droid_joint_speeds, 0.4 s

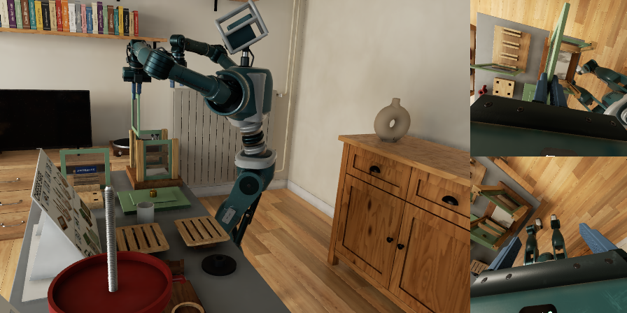R joints 123 36 -95 103 -61 98 -112, 397 -126 421, 0 0 -100, 0 -100 0, 110. L joints 123 54 -103 107 112 -82 0, 448 200 389, 17 -22 -96, -80 -60 -1, 7. Torso joints 440. Base. Camera -329 1637 593, 22 -94 -27, -97 -24 6

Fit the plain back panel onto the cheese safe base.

[0.00, 0.00, 0.00, 0.00, 0.00, 0.00, 0.00, 0.00, -0.07, 0.03, -0.02, 0.07, -0.07, 0.08, 0.03, 1.00, 0.000, 0.000, 0.000, 0.000]
